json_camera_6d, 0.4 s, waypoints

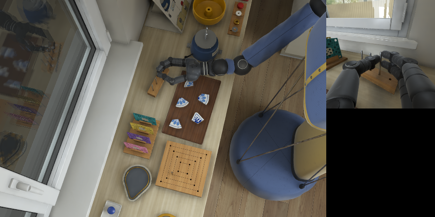R -7 -164 1694, -99 8 8, -5 -94 33, 1, tips 0 -12 176, 15 11 178, -15 11 178. Camera 1625, -5 -33 -94
{"arm": {"position": [-0.007, -0.164, 1.694], "rotation": [-0.102, -0.328, -0.939, -0.045, -0.941, 0.334], "gripper": 0.001, "thumb": [0.000, -0.012, 0.176], "index": [0.015, 0.011, 0.178], "middle": [-0.015, 0.011, 0.178]}}

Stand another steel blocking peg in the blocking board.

{"arm": {"position": [0.017, -0.139, 1.654], "rotation": [-0.101, -0.321, -0.942, -0.082, -0.941, 0.329], "gripper": 0.000, "thumb": [0.000, -0.004, 0.172], "index": [0.015, 0.004, 0.176], "middle": [-0.015, 0.004, 0.175]}}
